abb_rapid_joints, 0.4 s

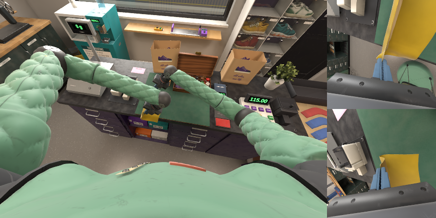R joints 40 25 -58 98 59 -68 -113, 745 65 987, 12 54 -84, -19 -81 -55, 2. L joints 78 27 -117 120 61 -102 88, 536 113 987, 12 53 -84, -18 -82 -55, 2. Torso joints 936. Base. Head 0 58. Camera 135 0 1680, 52 0 -85, 0 -100 0
T_ROB_R: MoveAbsJ [40.2,25.1,-58.2,97.8,58.8,-67.9,-112.5], vmax, fine, tool0;
T_ROB_R: g_MoveTo 1.9;
T_ROB_L: MoveAbsJ [77.8,27.1,-116.8,119.7,61.4,-101.8,88.1], vmax, fine, tool0;
T_ROB_L: g_MoveTo 1.9;
Set_torso [935.8];
Set_base [0.0,0.0,0.0];
Set_head [-0.1,57.9];

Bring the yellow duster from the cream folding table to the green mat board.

T_ROB_R: MoveAbsJ [37.0,28.0,-56.4,99.1,60.4,-62.9,-115.1], vmax, fine, tool0;
T_ROB_R: g_MoveTo 5.1;
T_ROB_L: MoveAbsJ [76.5,22.5,-118.1,117.1,61.6,-105.1,90.3], vmax, fine, tool0;
T_ROB_L: g_MoveTo 5.0;
Set_base [0.0,-0.1,0.0];
